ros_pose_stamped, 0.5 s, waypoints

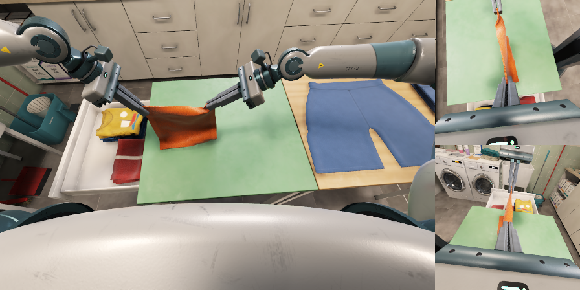R 484 22 1032, -6 84 -55, 100 7 -1, 3. L 470 243 1020, 3 -41 -91, -100 -7 0, 3. Base. Head 0 63. Camera 118 1 1467, 45 0 -89, 0 -100 0
right_pose: {position: {x: 0.4844, y: 0.0225, z: 1.0316}, orientation: {x: -0.602, y: -0.641, z: -0.323, w: 0.350}}
right_gripper: {position: 0.0028}
left_pose: {position: {x: 0.4696, y: 0.2430, z: 1.0198}, orientation: {x: 0.715, y: -0.667, z: 0.152, w: 0.142}}
left_gripper: {position: 0.0030}
base: {forward: 0.0000, left: 0.0000, turn_left: 0.000}
head: {pan: -0.001, tilt: 1.101}

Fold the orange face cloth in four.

right_pose: {position: {x: 0.5416, y: 0.0262, z: 0.9981}, orientation: {x: -0.604, y: -0.639, z: -0.324, w: 0.349}}
right_gripper: {position: 0.0034}
left_pose: {position: {x: 0.5265, y: 0.2471, z: 0.9862}, orientation: {x: 0.716, y: -0.666, z: 0.154, w: 0.139}}
left_gripper: {position: 0.0035}
